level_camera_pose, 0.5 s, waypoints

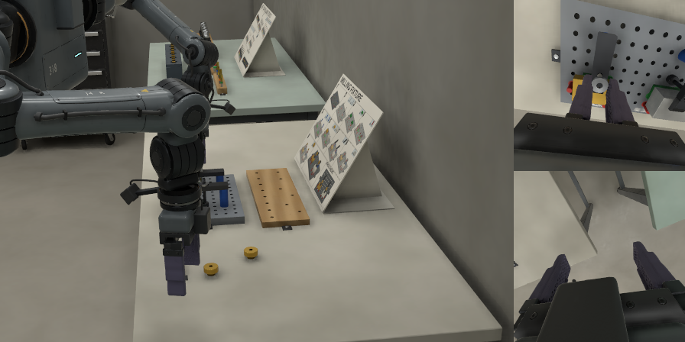R -132 593 1097, 0 100 0, -14 0 -99, 94. L -169 690 1929, 0 100 0, 12 0 -99, 23. Base. Camera 793, -1 35 93, 100 2 0
R467648524500600500486500401094 L458672732500600500512500401023 B500500500

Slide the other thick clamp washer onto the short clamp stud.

L458674732500600500512500401000
